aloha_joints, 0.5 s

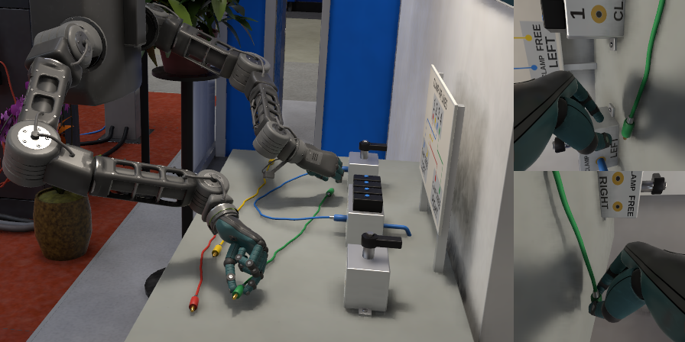R joints 19 63 -42 102 -6 -71 32, 534 -531 886, 3 -80 -60, 100 0 5, 4, tips 14 33 124, 16 59 125, 7 45 63, -10 43 56. L joints 68 10 -97 77 10 -94 45, 619 81 902, 22 77 -60, -97 25 -4, 10, tips 15 -29 124, 16 -64 125, 6 -44 74, -10 -40 66. Torso joints 380. Base. Camera 816 -1644 1518, -21 92 -33, 97 24 3
[1.185, 0.180, -1.695, 1.351, 0.174, -1.634, 0.789, 0.10, 0.015, -0.029, 0.124, 0.016, -0.064, 0.125, 0.006, -0.044, 0.074, -0.010, -0.040, 0.066, 0.329, 1.098, -0.732, 1.777, -0.109, -1.240, 0.563, 0.04, 0.014, 0.033, 0.124, 0.016, 0.059, 0.125, 0.007, 0.045, 0.063, -0.010, 0.043, 0.056, 0.380, 0.000, 0.000, 0.000]

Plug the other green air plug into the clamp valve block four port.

[1.163, 0.210, -1.757, 1.370, 0.138, -1.548, 0.818, 0.10, 0.015, -0.029, 0.124, 0.016, -0.065, 0.126, 0.006, -0.043, 0.074, -0.010, -0.040, 0.067, 0.330, 1.099, -0.732, 1.779, -0.108, -1.241, 0.561, 0.00, 0.015, 0.048, 0.120, 0.018, 0.045, 0.120, 0.007, 0.045, 0.063, -0.010, 0.042, 0.057, 0.379, 0.000, 0.000, 0.000]
